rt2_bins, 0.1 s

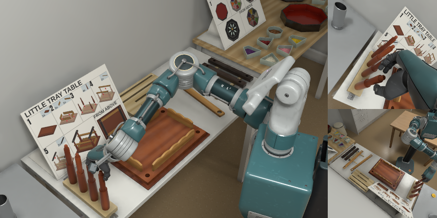R 580 28 213, 0 0 -100, 94 -35 0, 36, tips 15 23 124, 23 74 125, 6 73 125, -10 40 66, -21 39 59. Base. Camera 66 808 1308, 26 -70 -66, -94 -35 1

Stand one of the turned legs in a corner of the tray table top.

0 128 128 122 128 128 128 179 128 133 126 128 125 127 128 125 127 129 128 127 128 128 128 128 128 128
